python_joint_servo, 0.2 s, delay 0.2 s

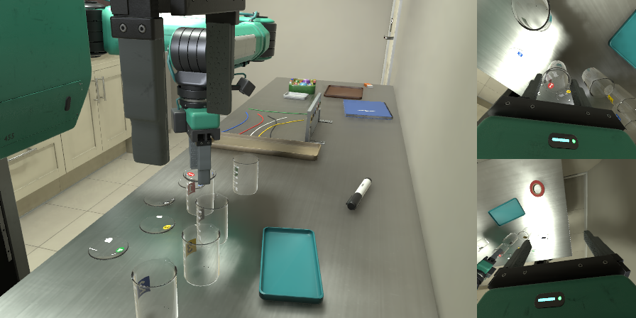R joints 99 51 -71 90 -84 115 -139, 602 -344 289, 0 0 -100, 0 -100 0, 110. L joints 88 23 -88 115 -92 92 -53, 457 15 81, 0 0 -100, 57 -82 0, 59. Torso joints 583. Camera 720 -610 373, -27 89 -37, 95 30 2
right.servo_j([1.724, 0.887, -1.246, 1.568, -1.467, 2.011, -2.421])
right.gripper.move(0.110)
left.servo_j([1.530, 0.395, -1.533, 2.005, -1.599, 1.609, -0.925])
left.gripper.move(0.059)
torso.move(0.583)

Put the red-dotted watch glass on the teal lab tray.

left.servo_j([1.561, 0.373, -1.506, 1.955, -1.559, 1.635, -0.955])
left.gripper.move(0.056)
